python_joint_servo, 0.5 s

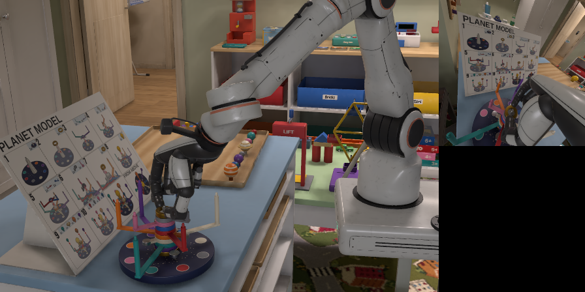R joints -51 18 101 -65 75 108, 542 357 102, 20 17 -97, 62 -79 -1, 15, tips 25 40 155, 25 89 157, 9 64 88, -15 61 79, -31 59 72. Torso joints 358. Base. Camera 268 1311 590, 16 -93 -33, -99 -16 -2
arm.servo_j([-0.884, 0.310, 1.764, -1.141, 1.315, 1.883])
arm.gripper.move(0.015)
arm.move_thumb(0.025, 0.040, 0.155)
arm.move_index(0.025, 0.089, 0.157)
arm.move_middle(0.009, 0.064, 0.088)
arm.move_ring(-0.015, 0.061, 0.079)
arm.move_little(-0.031, 0.059, 0.072)
torso.move(0.358)
base.move(0.000, 0.000, 0.000)

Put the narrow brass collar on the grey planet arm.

arm.servo_j([-0.884, 0.315, 1.765, -1.144, 1.314, 1.887])
arm.gripper.move(0.018)
arm.move_thumb(0.025, 0.038, 0.155)
arm.move_index(0.025, 0.091, 0.157)
arm.move_little(-0.030, 0.059, 0.072)
